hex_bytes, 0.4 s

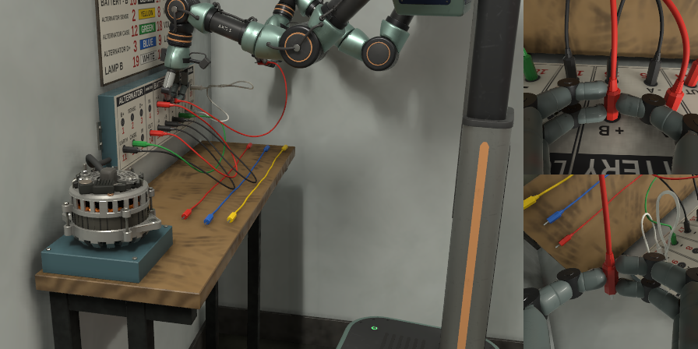R 6 245 1851, -36 87 -34, -56 -49 -67, 7, tips 0 -12 129, 12 12 130, -12 12 130. L -223 311 1594, -15 99 4, -23 0 -97, 6, tips 0 13 128, 12 -11 130, -12 -11 130. Base. Camera 501, 0 30 95, 100 -1 0

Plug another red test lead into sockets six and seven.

8058027FD800800800FFF8008008008008008008008008008058017FE800800800F3E8008CA88980074986E800751870800800800
